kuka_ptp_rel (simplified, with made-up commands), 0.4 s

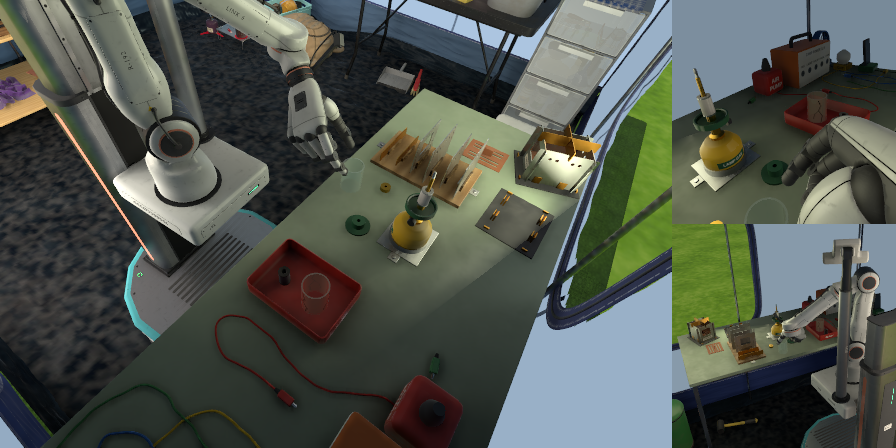R joints -65 -13 140 -80 84 152, 403 223 102, 59 23 -78, 37 -93 1, 51, tips 21 17 176, 21 116 178, 9 62 105, -14 57 94, -30 56 85. Torso joints 368. Base. Camera 697 -363 684, -27 54 -80, 84 54 7

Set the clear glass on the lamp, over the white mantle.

PTP_REL {A1 2.26, A2 5.07, A3 -0.02, A4 -0.92, A5 -5.20, A6 5.52}
GRIP(51.0)
